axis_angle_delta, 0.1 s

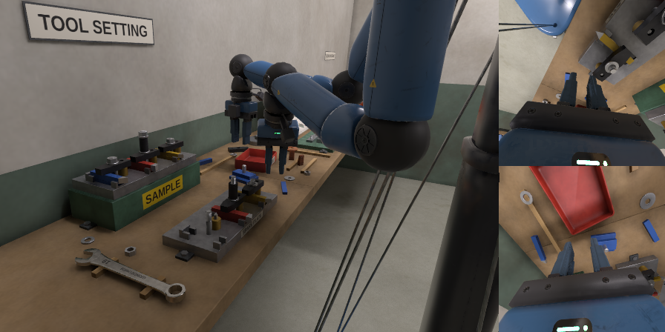R 520 -187 108, 0 0 -100, -99 16 0, 33. L 329 -11 100, 9 -18 -98, 91 41 1, 22. Base. Camera 46 718 375, 41 -85 -33, -90 -44 3

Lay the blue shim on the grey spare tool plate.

right position: 3.5 -4.9 -0.8; rotation: 0.01 -0.01 1.00 4.4
left position: 0.1 -5.5 -1.0; rotation: -0.99 0.10 -0.07 0.5
base: 0.0 0.0 0.0
